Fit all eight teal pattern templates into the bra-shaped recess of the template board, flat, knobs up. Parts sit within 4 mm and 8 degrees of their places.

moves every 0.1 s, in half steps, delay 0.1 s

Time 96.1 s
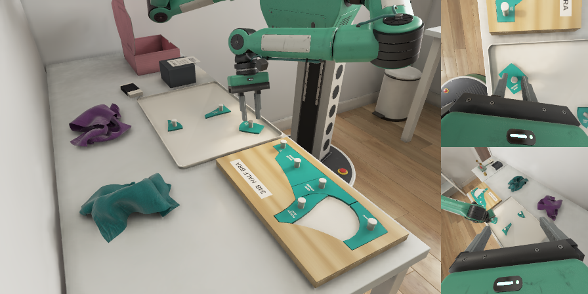C534 R465532519495564423401507512110e433566613 L517619455507594466403499477030e594556430

L502518501
L502512501500500500497
L502506501
L502502501
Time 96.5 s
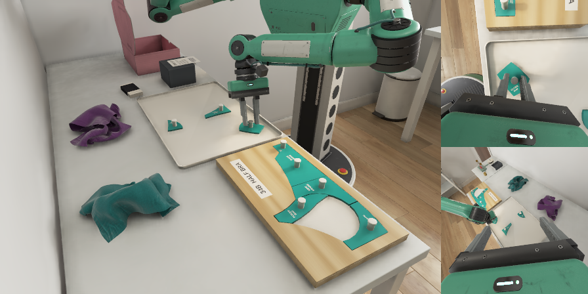C534 R465532519495564423401507512110e433566613 L517621455507594466403499477024e594557430

hold
L502500501499500502497
hold
L504498501500500500497
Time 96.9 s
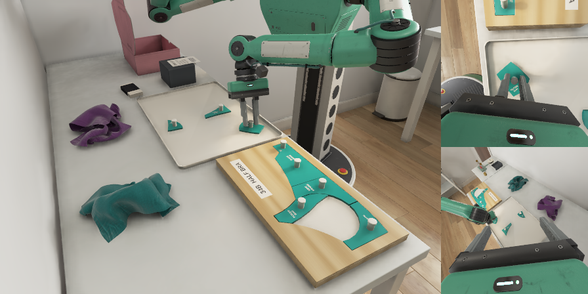C534 R465532519495564423401507512110e433566613 L517622455507594465403499477018e594558430

hold
L503498500500500500497
hold
L502498501500500500497
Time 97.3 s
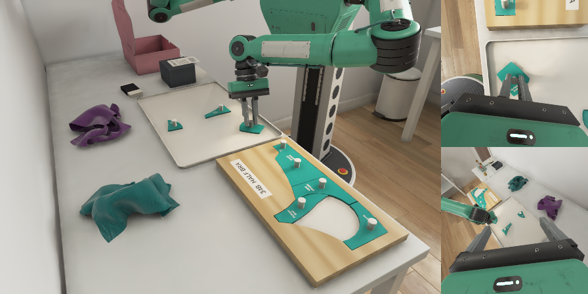C534 R465532519495564423401507512110e433566613 L517621455507594466403499477015e594558430

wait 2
L503490500500500500497
L503480500
L500466500
L500458500501500498500
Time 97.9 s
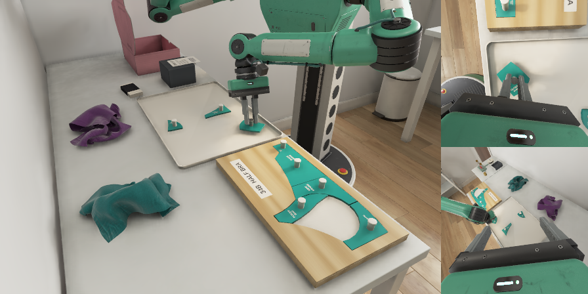C534 R465532519495564423401507512110e433566613 L517619455507594466403499477015e594556430

L503472500
L503490500
hold
hold
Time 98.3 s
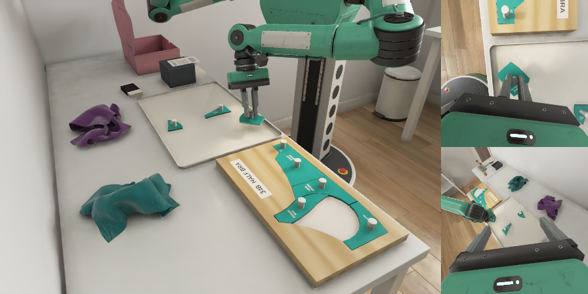C534 R465532519495564423401507512110e433566613 L517614455508594466403500477015e594554429

L500474484500508500500
L499452465500518500500
L498456448500528500500
L497474436500534500500
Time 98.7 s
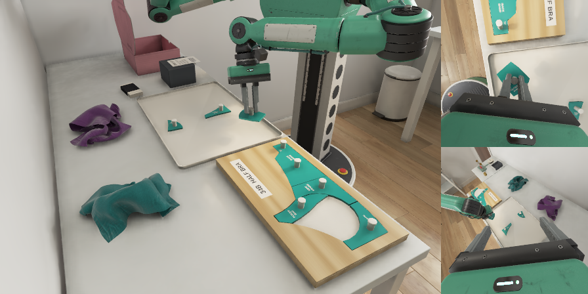C534 R465532519495564423401507512110e433566613 L516606446503594465400500493015e598549428

L499486431500538500500
L502494433499538502500
L502496436499538502500
L502498436500538500500e543488493
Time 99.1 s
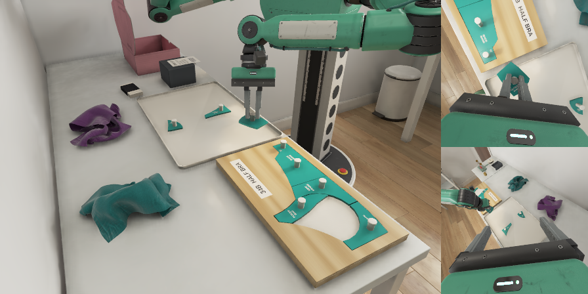C534 R465532519495564423401507512110e433566613 L516605431493594466403500522015e608547425

L507498437500538500500
L508498438499536502500
L510498440499536502500
L513498442500538500500
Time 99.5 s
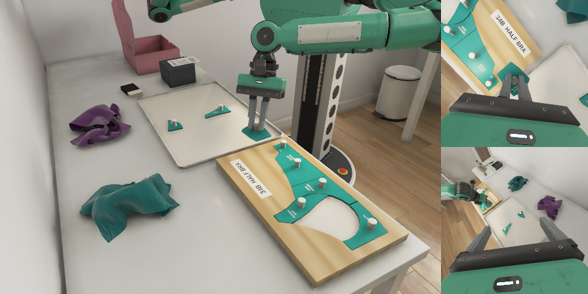C534 R465532519495564423401507512110e433566613 L518605419484594468411500546015e618545424

L516498442500538500500
L517498443500538500500
L519498445500538500500
L520498446499538502500
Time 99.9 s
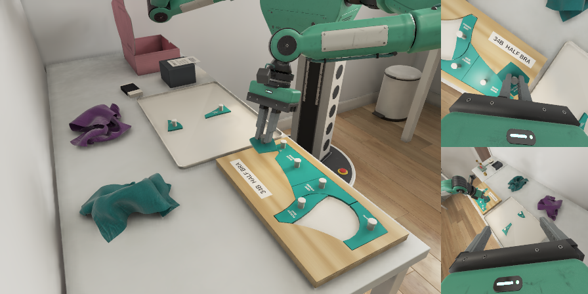C534 R465532519495564423401507512110e433566613 L522605404475594475431501572015e627545424

L522498447500538503500
L526498448500538500500
L527498450500538500500
L527498450499538502500
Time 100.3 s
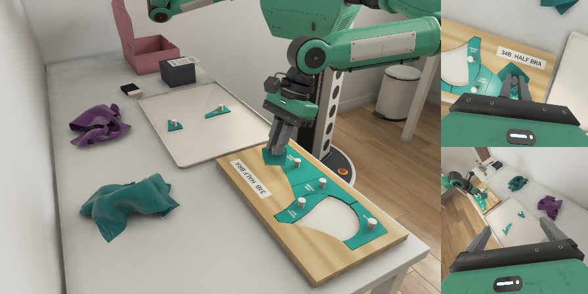C534 R465532519495564423401507512110e433566613 L527605392469594484454500589015e634546425

L531498452499538502500
L534498455500538500500
L535498456500538500500e507502501
L536498455500538500500e504502501
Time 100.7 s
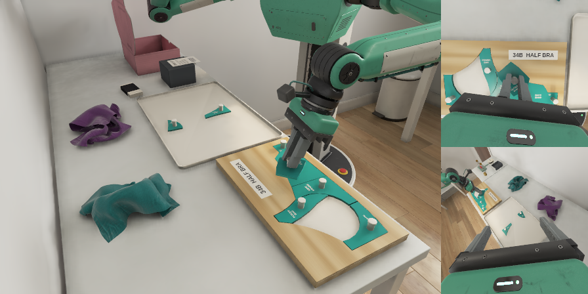C534 R465532519495564423401507512110e433566613 L535605382465594493481500598015e638547425

L539498455499536502500e504506501
L542498457499538502500e500508500
L545500460500538500500e497506500
L544502461500536500500
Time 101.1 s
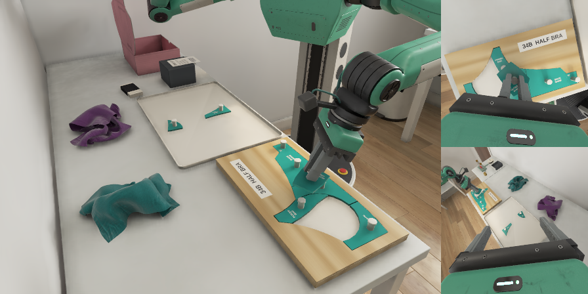C534 R465532519495564423401507512110e433566613 L543605373464593502506500600015e639548426

L540504466500532500500
L535508472499528502500
L526520483497520500500
L516524490498510499500
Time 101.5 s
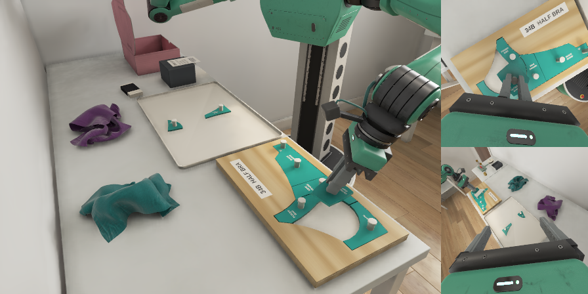C534 R465532519495564423401507512110e433566612 L551609366465593509528501596015e638550426

L507516498500504500500
L502504501500502500500
hold
hold
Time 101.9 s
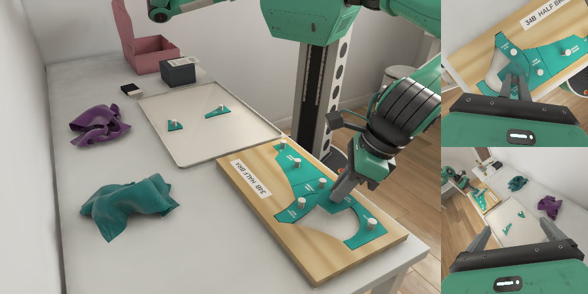C534 R465532519495564423401507512110e433566612 L552611366466593509529501596015e637551426

hold
hold
L500496503
hold
L500496503
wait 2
L500508503
L500518503
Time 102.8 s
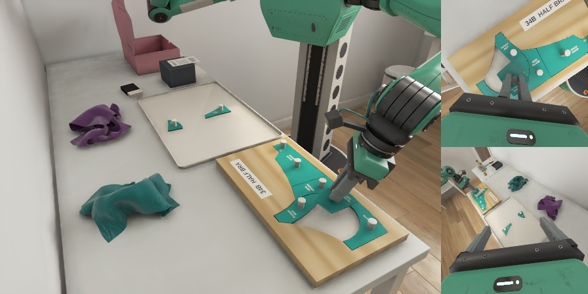C534 R465532519495564423401507512110e433566612 L551612366466593509529501596015e637551426

L500518503
L500512503
L500506503
L502502501
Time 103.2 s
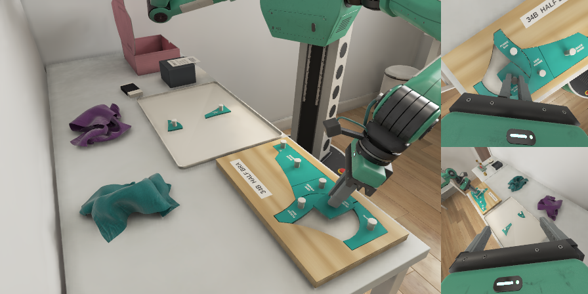C534 R465532519495564423401507512110e433566612 L551615366466593509529501596015e637553426

hold
hold
hold
L500504503500500500493
L500510503500500500493
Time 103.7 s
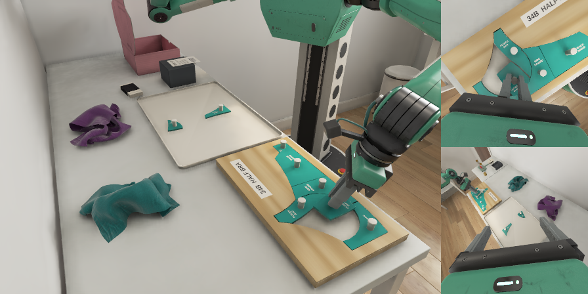C534 R465532519495564423401507512110e433566612 L551616366466593509529501596015e636553426

L500512503500500500493
L500510503
hold
L502500504
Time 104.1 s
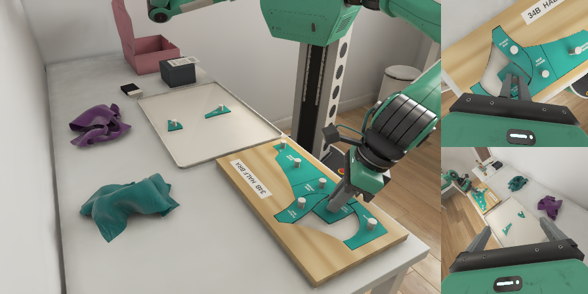C534 R465532519495564423401507512110e433566612 L551618366466593510529501596014e636554426

L502500507
L502500507
L502502504
L503504503
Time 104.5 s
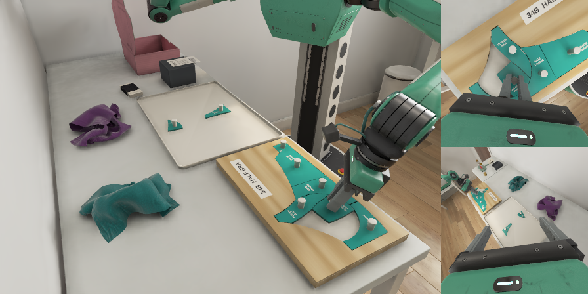C534 R465532519495564423401507512110e433566612 L552618367465593509529501596014e637554426

hold
hold
L502504501500500500516
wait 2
L500498503
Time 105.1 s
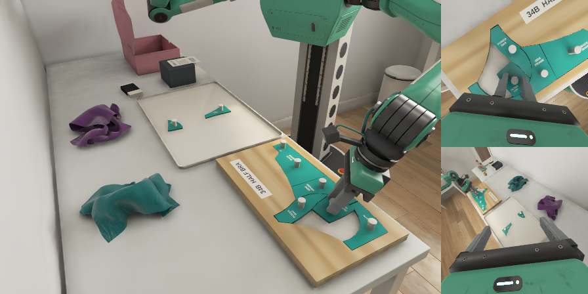C534 R465532519495564423401507512110e433566612 L552619367466593510529501596030e637554426

hold
hold
hold
L502474501
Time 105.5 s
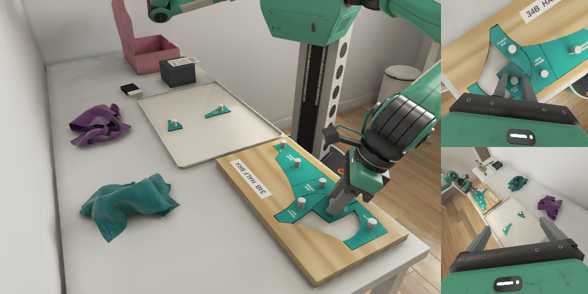C534 R465532519495564423401507512110e433566612 L552619367466593510529501596030e637554426

L496448505500498500500
L478438526500488500500
L455446549500476500500
L441464563498468499500
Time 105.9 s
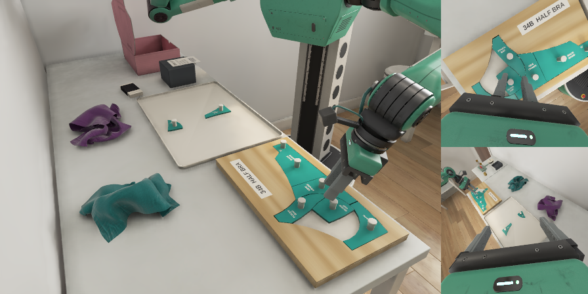C534 R465532519495564423401507512110e433566612 L546608372465593506520501598030e639550426

L434484567500466500500e487484497
L431494567500464500500
L433496569500464500500
L434498570502464501500
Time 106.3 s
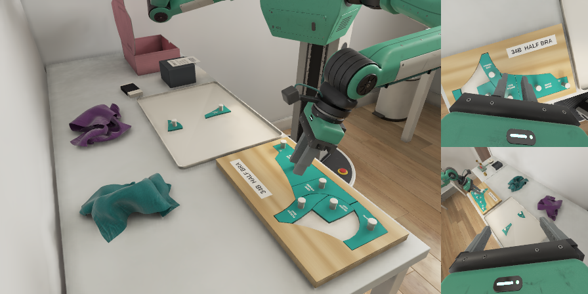C534 R465532519495564423401507512110e433566613 L531606387465593497493501600030e636547425

L433498569500464503500
L436498569499464502500
L436498569500464500500
L434498567500464500500
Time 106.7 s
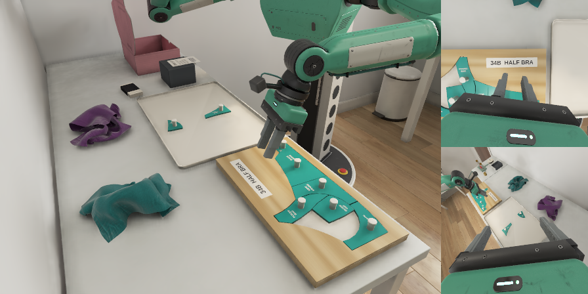C534 R465532519495564423401507512110e433566613 L514606403466593486463501593030e626546424

L434498570500464500500
L436498569499464502500e422496504
L436498569499464502500e417494508
L436496569500462503500e410496512
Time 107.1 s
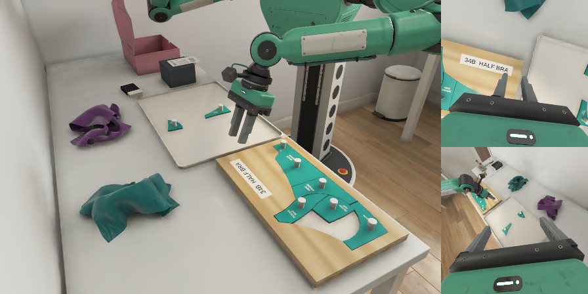C534 R465532519495564423401506512110e433566613 L501606416470593478442501581030e610545425

L437498567500464500500
L437498567500464500500
L437498570499464502500
L437498570499464502500
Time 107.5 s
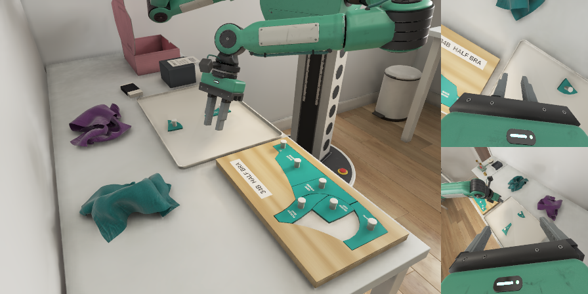C534 R465532519495564423401507512110e433566613 L484606433478592469420500559030e590546430

L438498568500464500500
L438498568499464502500
L438498568499464502500
L438502568500466500500
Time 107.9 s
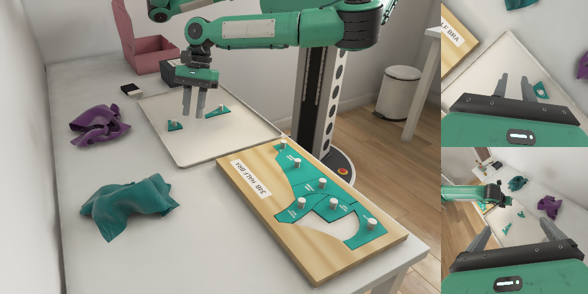C534 R464532519495564423401507512110e433566613 L470606448487592464406500535030e568547440

L441508565499466502500
L452520556499472502500
L463532542499478502500
L480538523500488500500
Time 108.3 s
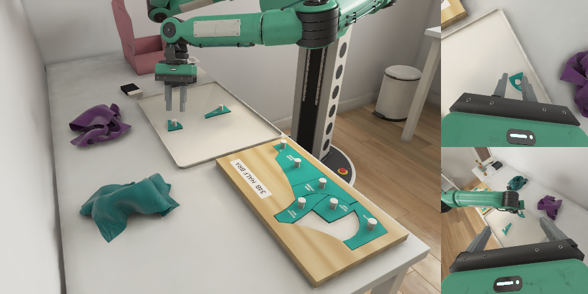C534 R464532519495564423401507512110e433566613 L459612459494592461401500516030e552551454

L495536509500496500500
L502522501
hold
hold
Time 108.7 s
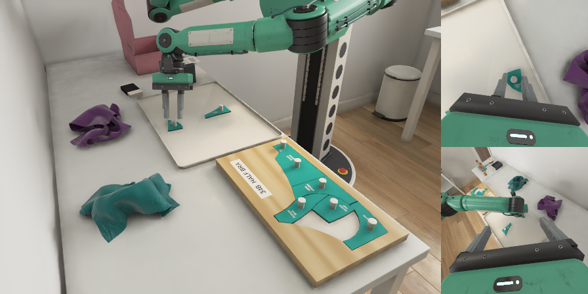C534 R465532519495564423401507512110e433566613 L459616460495592461401500515030e551554456

hold
hold
hold
L504498498
hold
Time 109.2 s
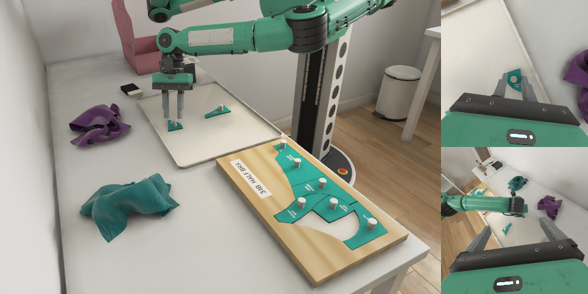C534 R464532519495564423401507512110e433566613 L459616460494592461401500515030e551554456

hold
hold
L504508501499500502500
L504518501500500503497
L503520500500500503500
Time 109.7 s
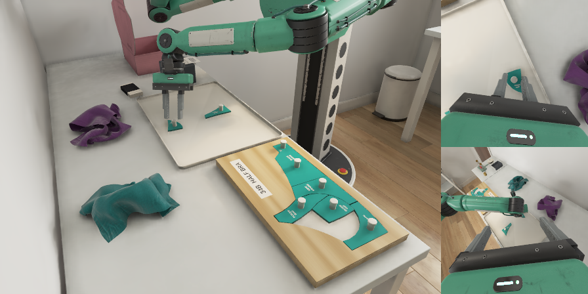C534 R464532519495564423401507512110e433566613 L459618460494592461401500515030e551555456

L503514500499500502497
L503510500500500500497
hold
L503500500
